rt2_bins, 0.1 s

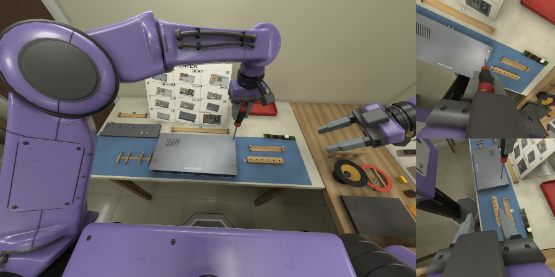R 362 -332 259, 2 70 -71, 100 -3 0, 55. L 471 -96 240, 0 0 -100, 20 -98 0, 30. Base. Head 2 55. Camera 122 2 590, 57 2 -82, 4 -100 0

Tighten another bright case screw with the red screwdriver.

0 128 128 128 128 128 128 105 133 128 128 128 128 162 199 128 128 128 128 128
